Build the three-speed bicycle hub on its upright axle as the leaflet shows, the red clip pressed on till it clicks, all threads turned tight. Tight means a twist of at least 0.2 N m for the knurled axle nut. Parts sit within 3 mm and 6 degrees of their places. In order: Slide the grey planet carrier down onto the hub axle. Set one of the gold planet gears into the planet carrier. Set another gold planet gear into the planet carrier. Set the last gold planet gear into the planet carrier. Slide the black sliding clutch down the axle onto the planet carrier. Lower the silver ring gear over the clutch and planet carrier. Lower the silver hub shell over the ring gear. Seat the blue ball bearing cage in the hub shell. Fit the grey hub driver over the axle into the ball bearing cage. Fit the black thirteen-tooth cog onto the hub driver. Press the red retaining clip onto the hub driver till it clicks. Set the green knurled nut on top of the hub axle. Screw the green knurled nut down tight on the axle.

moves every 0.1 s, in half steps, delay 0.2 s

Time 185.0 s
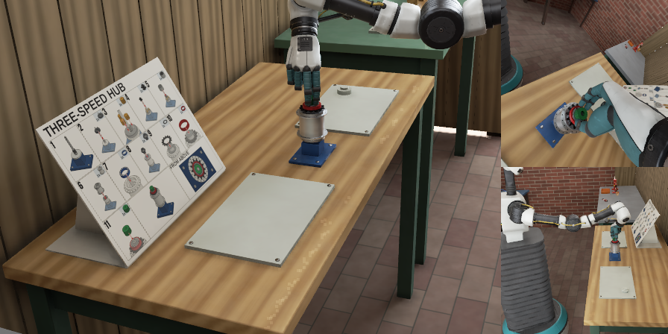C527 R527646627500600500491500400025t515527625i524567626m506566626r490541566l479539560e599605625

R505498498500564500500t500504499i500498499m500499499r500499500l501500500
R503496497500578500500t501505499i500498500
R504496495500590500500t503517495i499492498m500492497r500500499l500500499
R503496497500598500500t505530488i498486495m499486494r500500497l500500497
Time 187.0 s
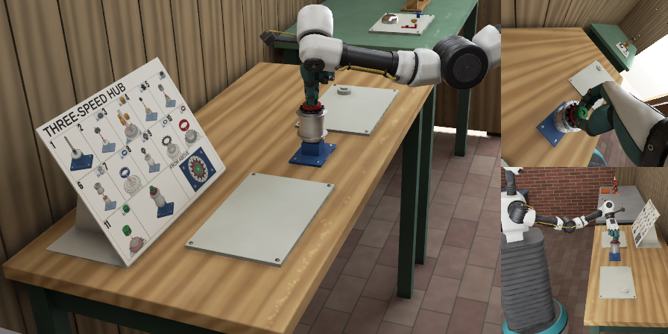C527 R527646627500600500518500598019t516530624i524564625m507564625r490543556l478542551e602619595

Rt500512497i499493498m500494498
Rt500510497i498495498m500496498
R505496498500498500500t500507498i499496499m500497499
R505494498500484500500t500503500i500498500m500499500
R505492498500468500500t500499500i500501500m500501500
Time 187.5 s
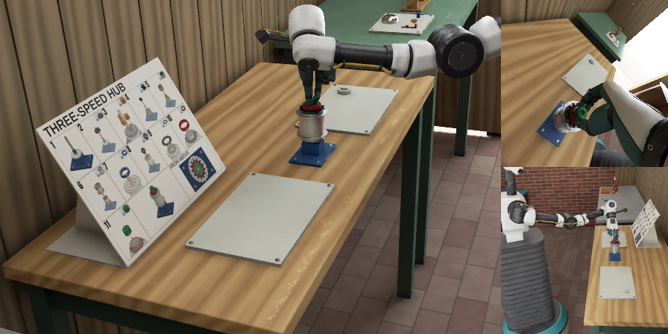C527 R527646627500600500528500596019t516530624i524564625m506564625r490543556l478542551e599612595

R503492497500442500500t500498500i500503500m500503500
R503494497499422502500t499497500i500503500m500504500
R503498499499406502500i500502500
R503498499500396500500t500498500
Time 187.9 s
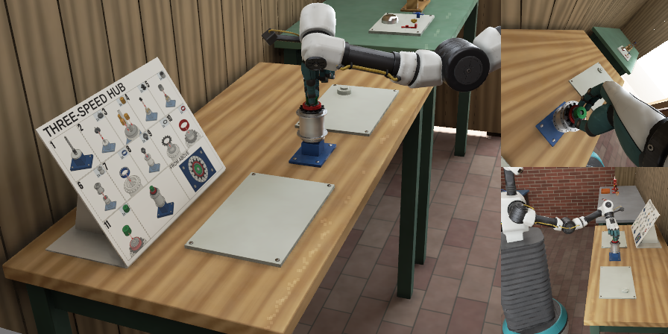C527 R527645627500600500500500600024t516528625i524567626m506566625r490543556l478542551e602620594

R503498499502388501500i500501500r500500501l500500501
R503496499502386501500t500499500r500499502l500498504
R502496501502386501500t499500500r500497504l500499503
R501496498500386500500i499500500r500498506l501498505
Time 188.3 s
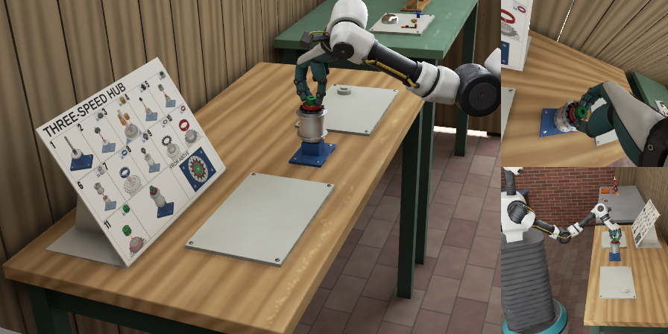C527 R527646627500600499433500574028t516525625i525568626m506568625r490543557l478542551e612635597

R501496498499386502500r500499504l500500503
R503496499499386502500l500500503
R503496499500384500500r500500502l500500502
R503496497500386500500
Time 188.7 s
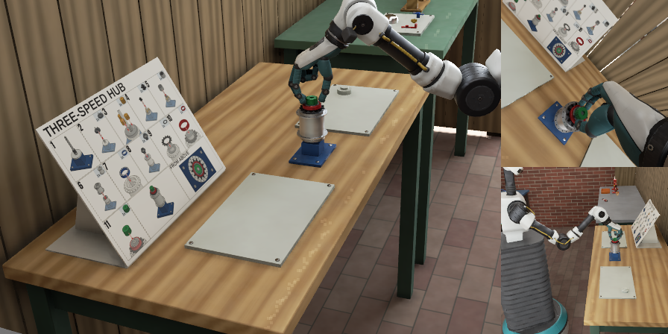C527 R527646627500600500400500504028t515525625i524569626m506568625r490540563l478540557e616641610

R503494499498388499500r500500502
R503496499498390499500r500500502l501500501
R503494499498398499500l501499501
R503496497498420499500
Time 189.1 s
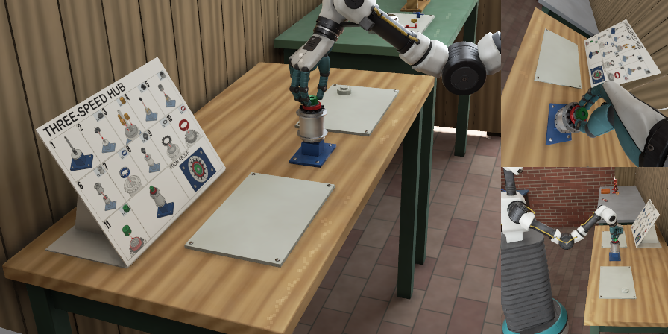C527 R527646627500600501427500431028t515525625i524569626m506568625r490540565l478540558e613633625

R503494499500440500500
R503496499500450500500
R503494499500452500500
R503496497500464500500
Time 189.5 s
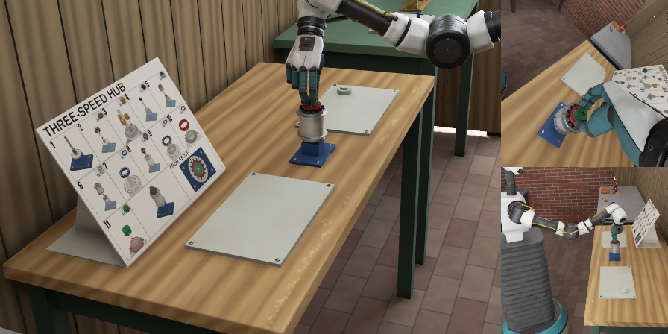C527 R527645627500600500473500404028t515525625i524569626m506568625r490540566l479539559e604617627

hold
R505496498502496501500
hold
R505496498
